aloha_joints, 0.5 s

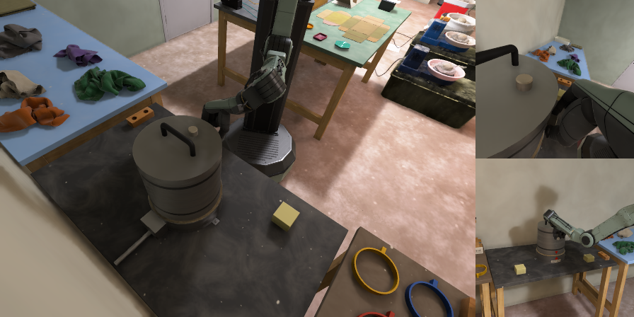R joints 4 39 69 -43 -107 112, 714 -195 235, 29 -18 -94, -55 -84 -1, 11, tips 19 35 148, 21 75 150, 8 54 76, -13 51 67. Torso joints 668. Base. Camera 1261 -72 816, -63 -3 -78, -14 99 8
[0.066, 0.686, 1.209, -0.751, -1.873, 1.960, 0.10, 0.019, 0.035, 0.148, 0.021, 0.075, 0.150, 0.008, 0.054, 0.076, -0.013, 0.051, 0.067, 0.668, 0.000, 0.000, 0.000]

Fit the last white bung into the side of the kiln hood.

[0.066, 0.686, 1.209, -0.751, -1.872, 1.960, 0.11, 0.019, 0.034, 0.148, 0.021, 0.077, 0.150, 0.008, 0.054, 0.076, -0.013, 0.050, 0.068, 0.668, 0.000, 0.000, 0.000]
